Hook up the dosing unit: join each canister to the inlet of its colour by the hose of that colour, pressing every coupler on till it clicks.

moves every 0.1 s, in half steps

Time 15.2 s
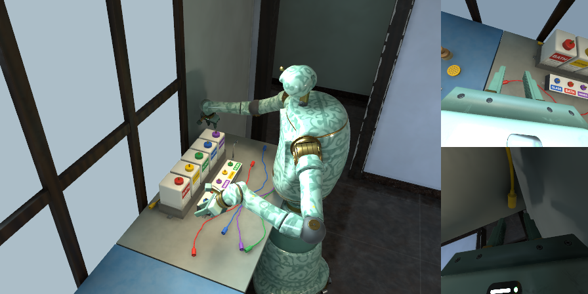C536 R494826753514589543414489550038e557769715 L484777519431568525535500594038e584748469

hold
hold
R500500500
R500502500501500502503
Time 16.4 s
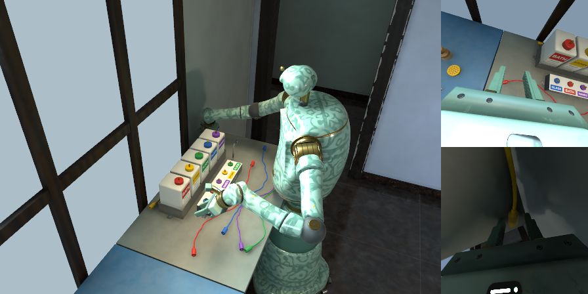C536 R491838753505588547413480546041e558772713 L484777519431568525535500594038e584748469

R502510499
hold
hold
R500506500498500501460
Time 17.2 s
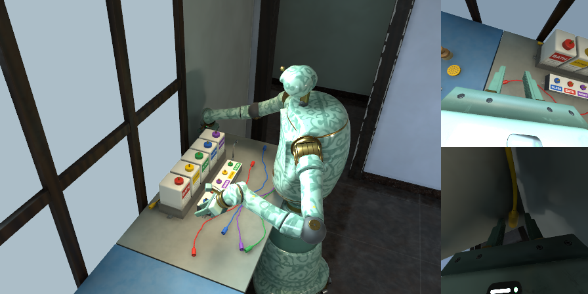C536 R491838753505588547413481546037e557772713 L484777519431568525535500594038e584748469

hold
hold
hold
hold
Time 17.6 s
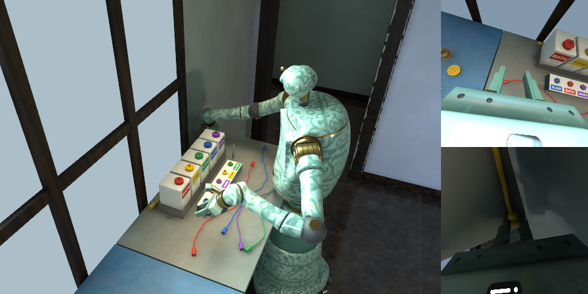C536 R491838753505588547413480546019e558772713 L484777519431568525535500594038e584748469

R503492501
R506478499
R510454497
R513434495
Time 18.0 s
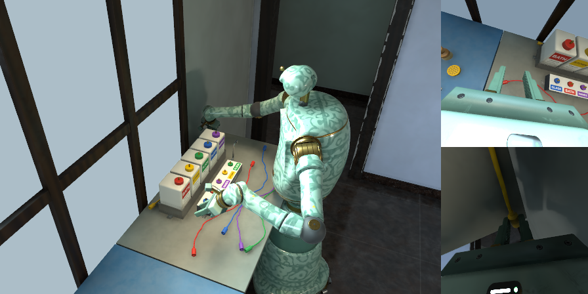C536 R493832752504588547413480546019e561772715 L484777519431568525535500594038e584748469

R517412498501500502500
R520398499
R523386501499500503500
R524378503500500504500
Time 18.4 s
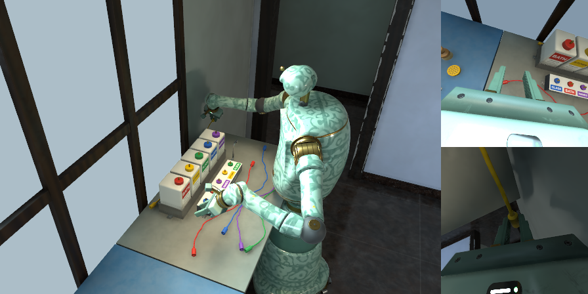C536 R497809752502588547414478545019e568769722 L484777519431568525535500594038e584748469

R525376505499500507500
R525374505500500509500
R524374508501500511500e521446541
R523374510502500512500e531418554
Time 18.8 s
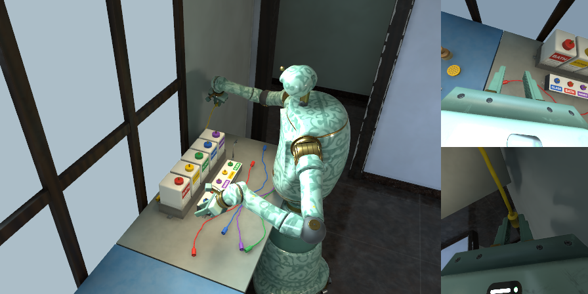C536 R502783754495588548415470545019e573761730 L484777519431568525535500594038e584748469

R525374509501498515500e541402555
R525374509500498521500e544410545
R523374510500498525500e544426531
R523374510501496527500e543440522
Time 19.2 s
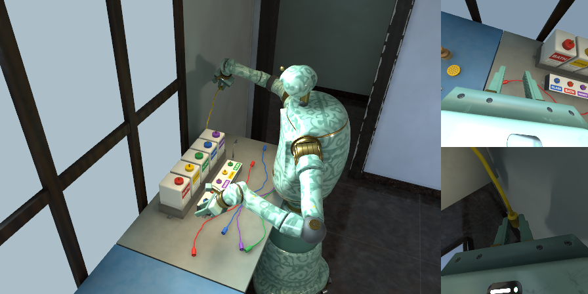C536 R507756756480585549421457543019e582742739 L484777519431568525535500594038e584748469

R522374511502496530500
R519376510503496535500
R518376509504494537500e533476507
R518380509504492538500e512506501
